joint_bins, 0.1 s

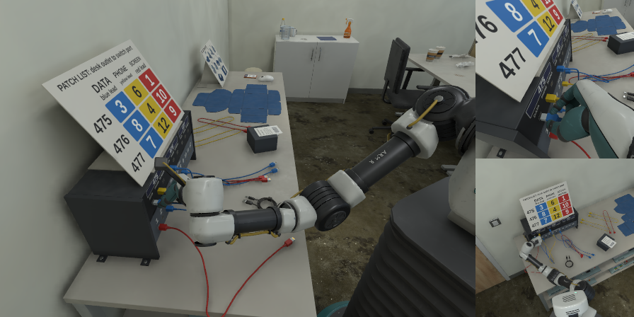R joints 47 8 62 -46 -90 129, 617 -456 183, 60 -38 -71, -58 -81 -5, 1, tips 13 36 124, 16 59 125, 7 45 63, -10 43 56, -22 42 51. Torso joints 376. Base. Camera 672 86 683, -37 -72 -58, -89 46 0

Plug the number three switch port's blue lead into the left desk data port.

128 128 128 128 128 128 1 128 128 128 128 128 128 128 128 128 128 128 128 128 128 128 128 128 128 128
